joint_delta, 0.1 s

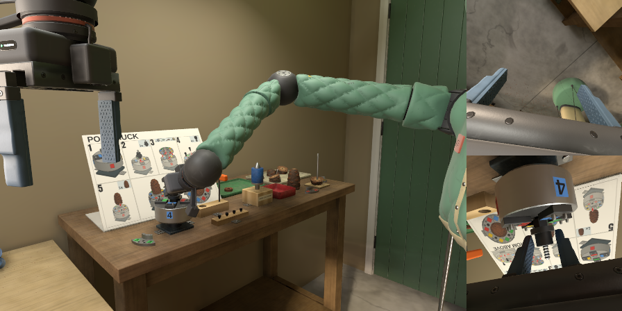R joints 102 8 -116 93 -131 103 125, 869 47 112, 68 -57 -46, 63 77 -2, 34. L joints -22 122 20 100 118 -80 20, 705 567 294, 0 0 -100, 0 -100 0, 110. Torso joints 629. Base. Camera 447 827 350, 30 -94 -16, -95 -30 -1

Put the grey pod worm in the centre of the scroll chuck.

R499500499498498499500466 B500500500
